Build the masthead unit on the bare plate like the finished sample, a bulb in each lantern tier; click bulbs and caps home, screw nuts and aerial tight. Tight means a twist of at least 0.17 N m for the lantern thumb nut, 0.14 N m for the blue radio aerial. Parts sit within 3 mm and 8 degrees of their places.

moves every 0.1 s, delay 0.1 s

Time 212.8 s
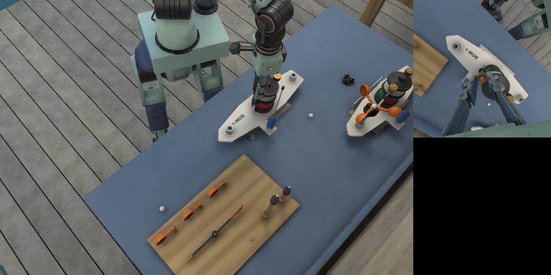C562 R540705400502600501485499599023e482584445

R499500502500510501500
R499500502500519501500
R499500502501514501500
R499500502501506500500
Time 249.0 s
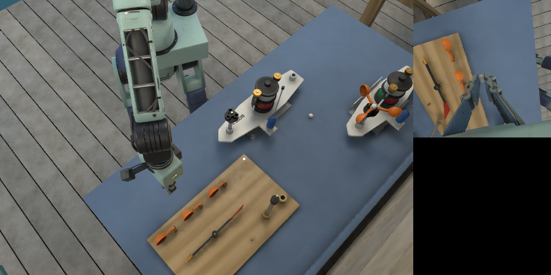C562 R475717330501600499432501573013e462600403

R527476533
R529481535
R529484536
R529487536
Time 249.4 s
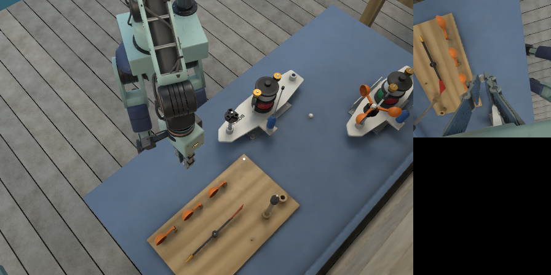C562 R489706347501600499432501574013e466590421

R530489537
R531490537
R530490536
R530490536500500500500
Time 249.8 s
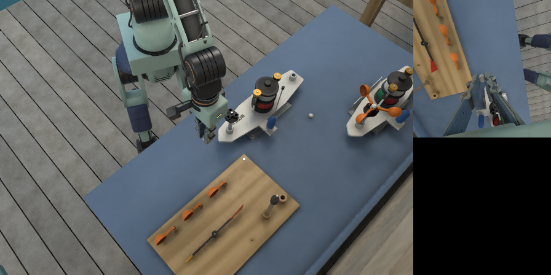C562 R503701363501600499432501574013e467586432

R530490536
R527491532
R523493528
R517496521
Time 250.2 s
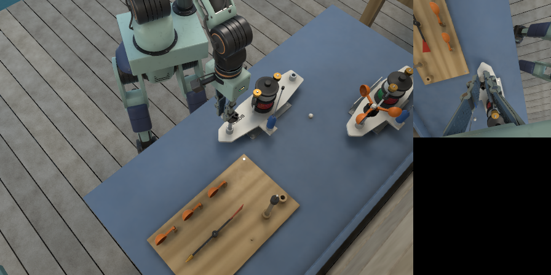C562 R514697376501600499432501574013e467585439

R511498514
R506500506
R502500502
hold
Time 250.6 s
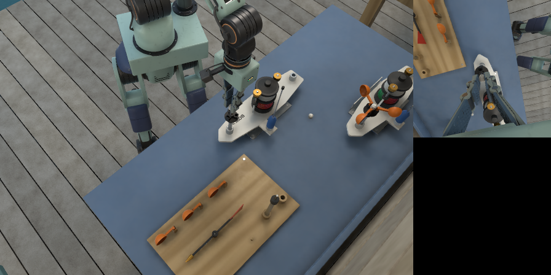C562 R518696381501600499432501574013e467584441

hold
R502507500
R504513500
R503512500
R501507500
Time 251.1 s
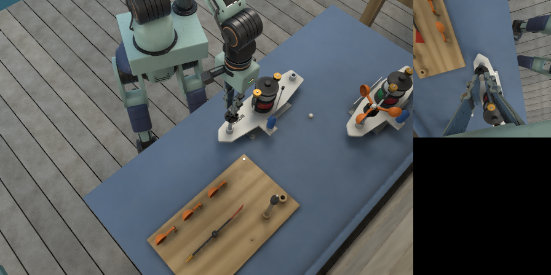C562 R519700381501600500432501574013e468585439

R499505500
R500506499
R500506499
R500504500501499500500
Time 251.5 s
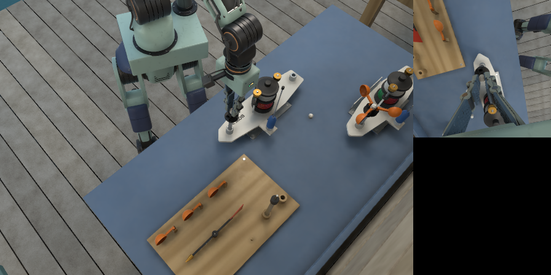C562 R519703381501600499432501574013e469585438

R500502500
hold
hold
R500504501
R500507501
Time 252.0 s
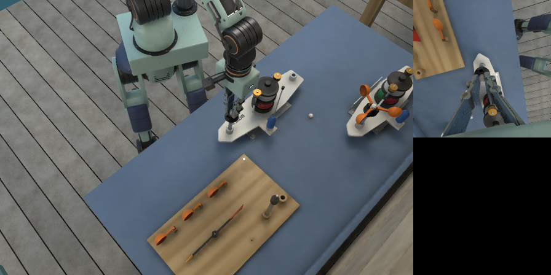C562 R519703381501600500432500573013e469586437

R500509500
R500512500
R499514500
R499516501
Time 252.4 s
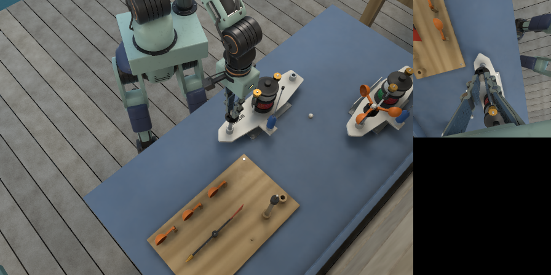C562 R520704381501600499432501573013e470586437

hold
hold
hold
R499509501
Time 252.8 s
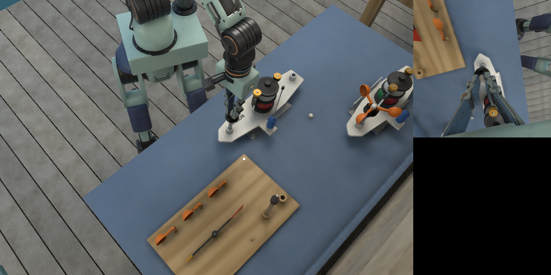C562 R520704381502600499432502573013e470586437

R499505501
R499500501
R500495501
R500494500
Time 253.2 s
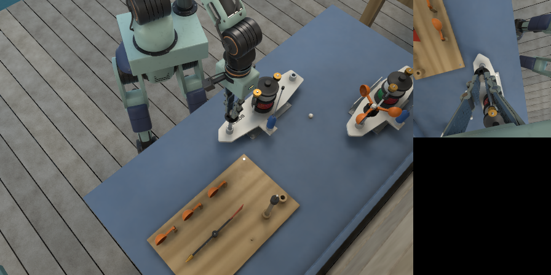C562 R519703381501600500432501573013e469586437

hold
hold
hold
R500502500
R500504500
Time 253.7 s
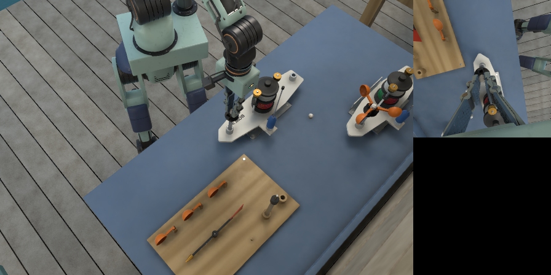C562 R519703381501600500432501573013e469585438

R500505500
R500503500500500500511
hold
hold
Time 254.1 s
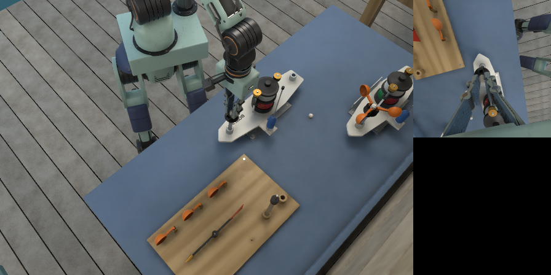C562 R519704381501600500432501573017e470586437

R500500500
hold
hold
R500494500
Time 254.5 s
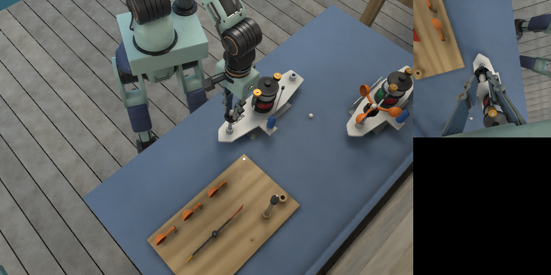C562 R519704381501600500432501573024e470586437

R500487500
R500482500
R499482498
R498486487
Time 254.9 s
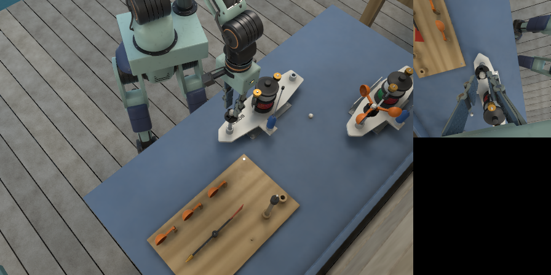C562 R519698381501600500432501573025e468585439

R496491474501501499500
R495500461
R494508455501500499532
R494513454501500499500
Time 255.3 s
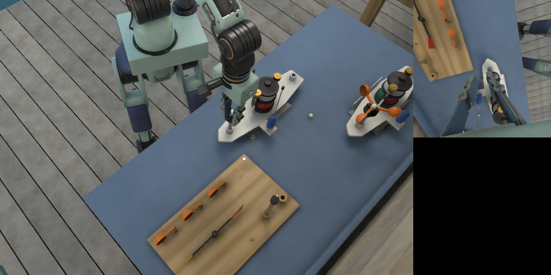C562 R517696368502600501432501573025e469586434

R493515454501500499500
R494520456501500498500
R495525460
R495533465500500499500
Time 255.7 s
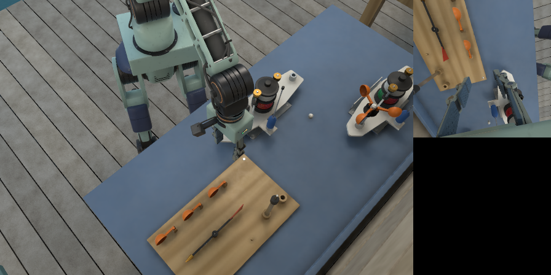C562 R514705346504600504432500573056e474595413

R497537472500500499500e502522466
R498537481500500499500e501519472
R499534489500500499500
R500526496500500499500
